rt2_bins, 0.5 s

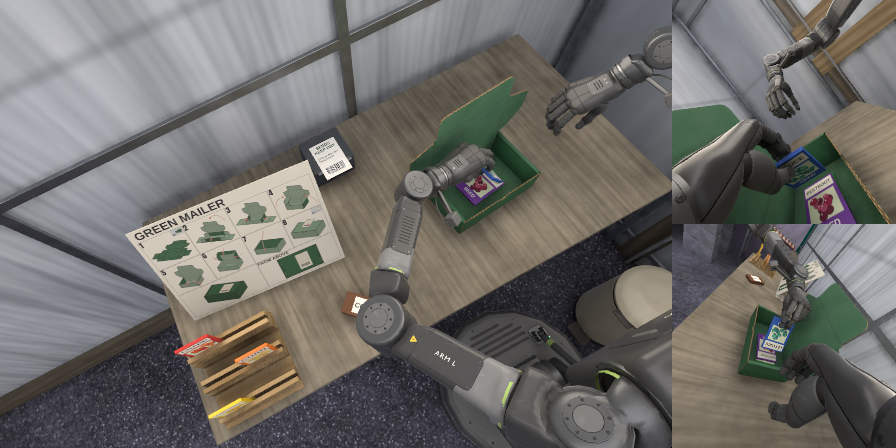R 491 -231 167, 1 7 -100, 27 96 7, 42, tips 15 19 125, 21 75 125, 4 75 125, -12 76 121, -27 78 109. L 511 -24 125, 6 -63 -78, -8 77 -63, 3, tips 15 -35 124, 24 -53 125, 6 -53 125, -10 -43 56, -22 -42 51. Base. Camera 178 430 1008, 39 -8 -92, -44 -89 -11

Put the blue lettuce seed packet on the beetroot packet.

0 128 128 128 128 128 128 143 128 128 128 128 128 128 128 128 128 128 128 128 128 128 128 129 120 105 126 127 127 255 128 128 128 128 128 128 128 128 128 128 128 128 128 128 128 128 128 128
